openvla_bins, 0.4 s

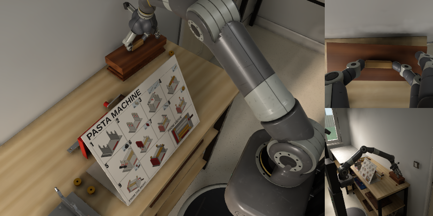R -107 -285 1228, -25 40 88, 67 -59 45, 65, tips 0 -46 176, 30 94 176, 0 42 178, -30 100 175. Base. Camera 915, 5 -61 -79

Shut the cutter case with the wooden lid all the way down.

127 137 140 128 128 128 84 128 128 128 128 128 128 128 128 128 128 128 128 128 128 128
